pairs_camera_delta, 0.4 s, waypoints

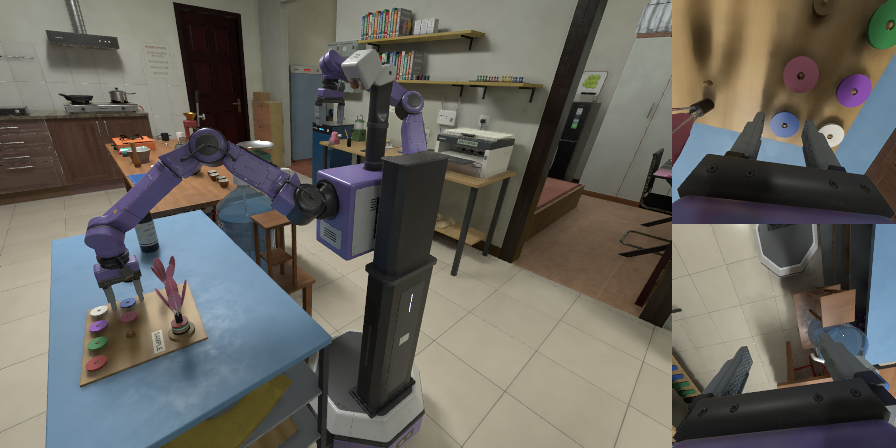R -25 -414 1225, -4 90 42, -79 23 -56, 94. L -586 213 849, -4 90 43, -78 24 -58, 53. Base. Camera 604, 4 -90 -42

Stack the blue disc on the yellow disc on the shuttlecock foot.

R: position x=+0 y=+0 z=+0 | L: position x=-1 y=+1 z=+0 rotation rx=-0.1 ry=+0.0 rz=+0.0 grip=-50 | base forward=+0 left=+0 turn_left=+0.0
